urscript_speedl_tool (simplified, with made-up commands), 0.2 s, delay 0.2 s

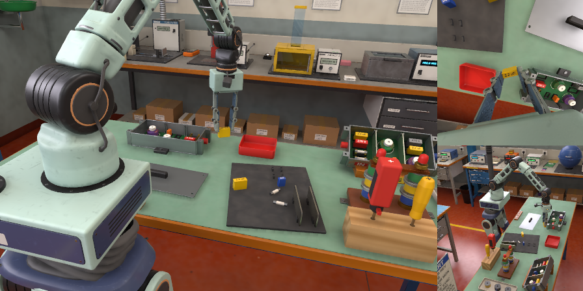R 31 423 999, 0 100 0, -96 0 -28, 39. Base. Camera 555, 1 45 89, 100 -3 0

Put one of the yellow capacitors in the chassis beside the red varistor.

speedl(in_tool([-0.097, 0.189, 0.018, 0.02, -0.01, 0.81]), a=5)
rq_move(200)
set_base([0.000, 0.000, 0.00])
